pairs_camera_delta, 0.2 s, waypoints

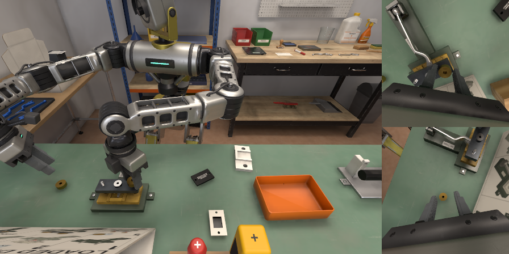R -408 109 540, 37 67 65, 54 41 -73, 42. L -164 149 530, 0 80 60, 78 37 -49, 38. Base. Camera 1384, 0 -80 -60

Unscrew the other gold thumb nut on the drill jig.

R: position x=+0 y=+1 z=+0 rotation rx=-0.1 ry=-0.4 rz=-0.1 | L: position x=-1 y=+0 z=+0 rotation rx=-0.1 ry=+13.5 rz=+10.3 grip=-38
